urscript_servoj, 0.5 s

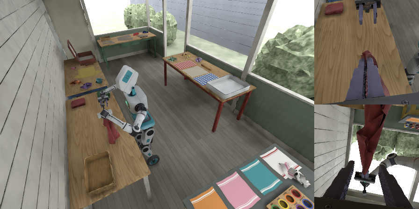R joints 29 75 -30 117 -19 51 -82, 395 -133 361, 10 99 -3, -99 10 -1, 52. L joints 102 59 -65 98 136 -85 -37, 413 142 466, 1 -76 -64, -100 -1 0, 4. Torso joints 393. Base. Camera 389 1420 1506, -31 -71 -64, -90 44 -5
servoj([0.5022, 1.3087, -0.5262, 2.0339, -0.3284, 0.8930, -1.4289]) # right
rq_move(152) # right
servoj([1.7858, 1.0278, -1.1416, 1.7019, 2.3746, -1.4817, -0.6386]) # left
rq_move(248) # left
set_torso([0.393])
set_base([0.000, 0.000, 0.0000])

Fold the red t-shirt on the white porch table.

servoj([0.3510, 1.1586, -0.6381, 2.2372, -0.4116, 0.4261, -1.5972]) # right
rq_move(164) # right
rq_move(255) # left
set_base([0.000, 0.000, -0.0002])
